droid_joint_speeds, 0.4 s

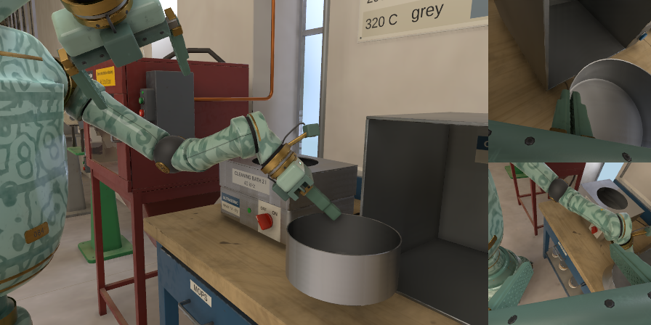R joints 73 41 -35 111 -100 104 -86, 419 -102 375, -5 79 -61, 86 35 38, 110. L joints 60 8 -46 74 35 -87 -110, 694 93 145, 74 2 -67, 3 -100 1, 2. Torso joints 362. Camera 637 -576 358, -16 97 -18, 99 16 0

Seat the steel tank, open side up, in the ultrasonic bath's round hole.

[0.00, 0.00, 0.00, 0.00, 0.00, 0.00, 0.00, 0.00, -0.15, 0.11, 0.40, 0.82, 0.34, -0.96, 0.27, 1.00, 0.000]
